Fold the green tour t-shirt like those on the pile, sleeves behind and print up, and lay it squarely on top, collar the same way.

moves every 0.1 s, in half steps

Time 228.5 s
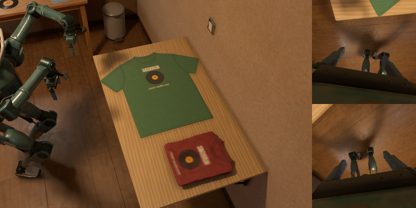C552 R367841532501600500501500400110e333797464 L376842623501600500502500400110e315800665

hold
B502499501
B509497504
B519494508
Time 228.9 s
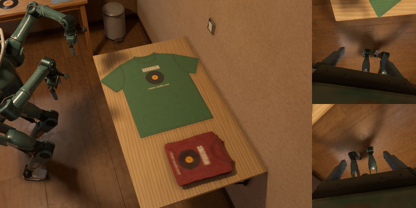C552 R369840532501600500502500400110e335797464 L378842623501600500503500400110e316800664

B529491513
B537489517
B545487520
B552485523
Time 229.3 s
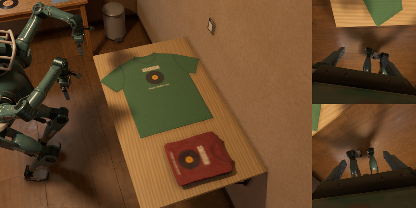C552 R387840533501600500507500400110e354797464 L391842624501600500508500400110e325800663

B558483526
B563481528
B566480530
B568480531
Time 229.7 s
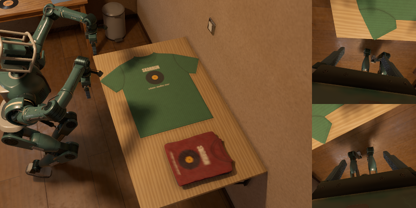C552 R412840535501600501514500401110e387797464 L409842627501600500515500401110e342800660

B569480531
B569480531
B567481530
B563482528
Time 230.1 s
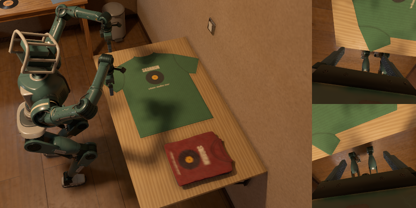C552 R445841542500600501524500403110e423797468 L433842633501600500525500403110e361800659

B558483526
B552484524
B545486521
B537489517
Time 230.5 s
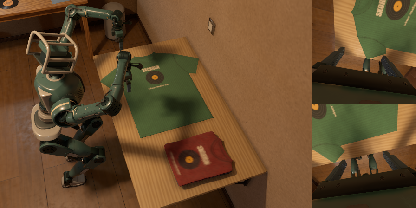C552 R467841549500600501531500405110e451797474 L449842638501600500531500405110e376800660

B529491513
B520494508
B510497504
hold
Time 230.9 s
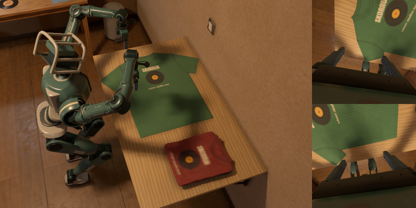C552 R474841551500600501533500405110e463797476 L454842640500600500533500406110e383800661

hold
hold
hold
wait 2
R501502498500502500500 L500502500500498500500
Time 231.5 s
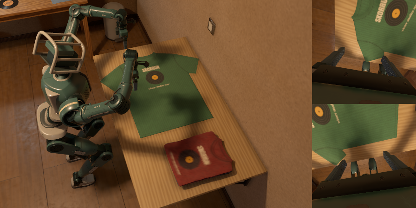C552 R474841551501600501533500405110e463797476 L454842640501600500533500406110e382800661

R505504494500504500500 L501504502500496500500
R508510491500510500500 L501508504500490500500
R511514488500514500496 L501512504500486500496
R516518483500520500500 L504518505500480500500
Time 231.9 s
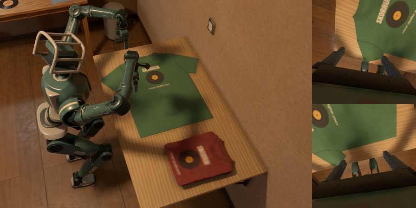C552 R475842549501600501527500404110e463798475 L454844641501600500539500408109e382800661

R519522478500524500493 L504522505500476500493
R524526474500528500500 L504526507500470500500
R525530470500532500496 L503530510500466500496
R528534467500536500500 L503532512500464500500
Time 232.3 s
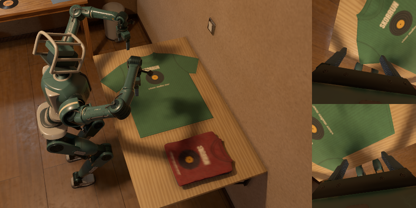C552 R479847545501600500510500401099e463800470 L455848642501600500555500416099e382802662

R530534466500538500497e497510474 L505532511500464500497
R530534466500538500500 L505534511500462500500
R530534466500538500496 L505534511500462500496e505516509
R530536466500538500500 L505532509500462500500e505518509
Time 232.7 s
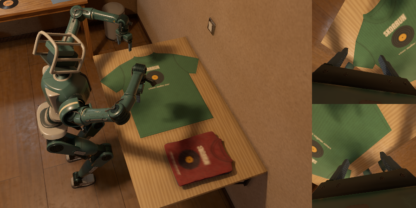C552 R486854538501600501483501401092e463803464 L456855645500600500575500434092e383804663

R530536466500538500497 L505534509500462500497e505520509
R531534464498538501500 L505534511500460500500e504518507
R530534466500538500496 L505534511500462500496e505520509
R530536466500538500500 L503534512500462500500
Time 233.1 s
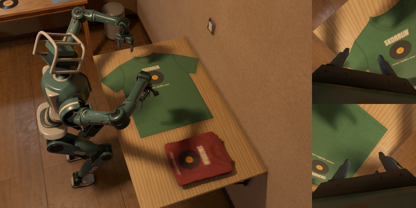C552 R493862530500600500453500412085e463806460 L457863647500600500592500461084e384808665

R530536466500538500497 L503534510500462500497
R530534466500538500500 L505532509500462500500e505522509
R530534466500536500496 L505534511500462500496e507526510
R530534466500538500500 L506534513500462500500
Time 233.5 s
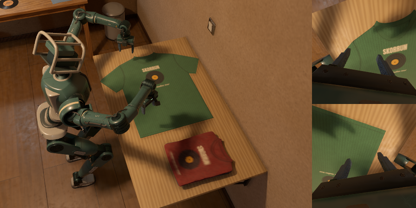C552 R499870523500600500431500428078e463810456 L458870649500600500599500488077e385812667

R530534466500538500497 L505532511500462500497
R530534466498536501500 L505532509500462500500
R528532467498534501500 L505532509500464500500
R525528472500532500500 L503530510500470500500
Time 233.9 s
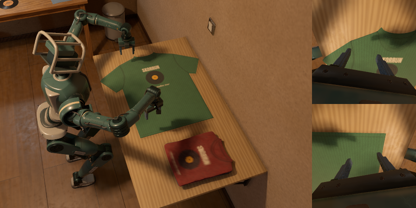C552 R505876516500600500416500446075e463813454 L459876651500600500599500512074e386815667

R522524475500528500496 L502524508502474499496e504520505
R517520480499520498500 L504518505502478499500e502520506
R513516486499516498500 L502514506500484500500
R508510491500510500500 L501508504500488500500
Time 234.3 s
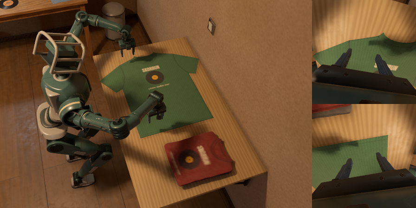C552 R509881511500600500407500463071e463815452 L460881653500600500595500531070e387818668

R507506494500506500500 L501506502
L502504499500498500500
R499500498500502500500
L500500500
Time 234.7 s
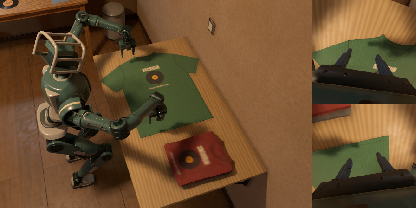C552 R510882511500600500406500466071e463816452 L460882653500600500594500534070e387818668

R500500500
R500502500
R500512500 L500510500
R501524498 L502524501
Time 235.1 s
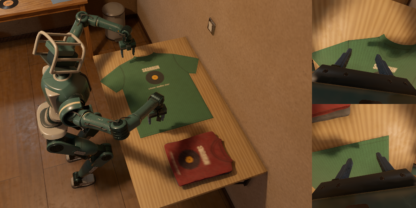C552 R510883510500600500406500466071e463816452 L460883653500600500594500534070e387818668

R503544497 L502546501
R503558497 L505558503
R503560495e512540497 L504560501
R501554496 L504554501
